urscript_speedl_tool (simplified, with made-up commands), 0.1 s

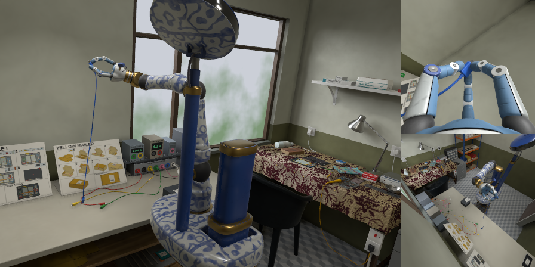R -484 95 1389, -92 -26 -29, -15 -47 87, 15, tips 0 -17 145, 11 6 144, -14 8 144. Base. Camera 818, 2 26 97, 100 -9 0

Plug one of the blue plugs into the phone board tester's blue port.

speedl(in_tool([0.000, 0.000, 0.000, 0.00, 0.00, 0.00]), a=5)
rq_move(255)
set_thumb([0.000, 0.000, 0.000])
set_index([0.000, 0.000, 0.000])
set_middle([0.000, 0.000, 0.000])
set_base([0.000, -0.082, 0.00])
